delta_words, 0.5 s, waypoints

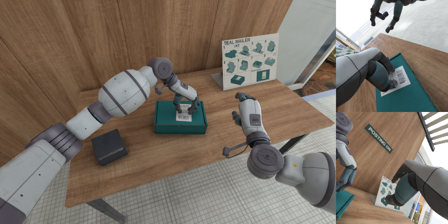R 283 445 442, 8 52 85, 6 -85 52, 32, tips 21 22 153, 22 94 155, 9 54 93. L 84 550 511, 2 100 -1, -100 2 3, 28, tips 21 -34 153, 30 -82 154, 5 -82 154. Base. Head 2 48. Camera 1450, 0 74 67, 100 0 0

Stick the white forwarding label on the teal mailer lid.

R up 1 open 1t501500500i500500500m500500499 L left 1 down 6 near 33 tipaway 0t501499500i500500500m501501499 B500500500
